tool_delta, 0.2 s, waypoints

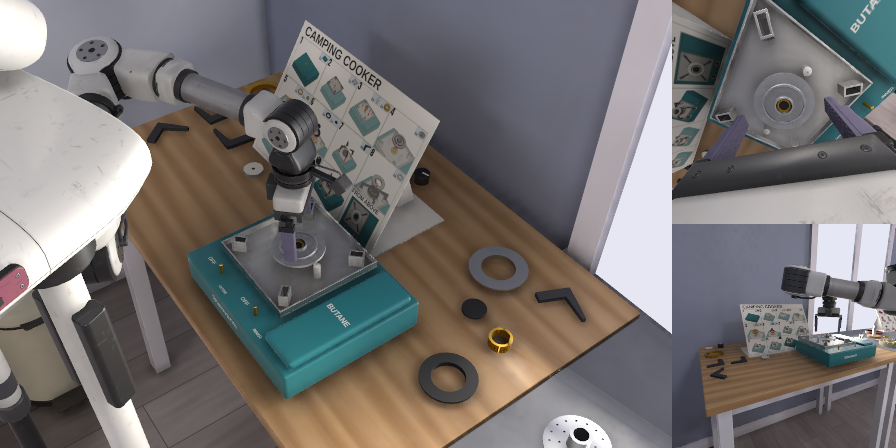R -71 951 965, 1 100 0, -18 0 -98, 107. Base. Camera 1089, 0 70 72, 100 1 0

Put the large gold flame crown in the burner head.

R500499485500500499500 B501500500
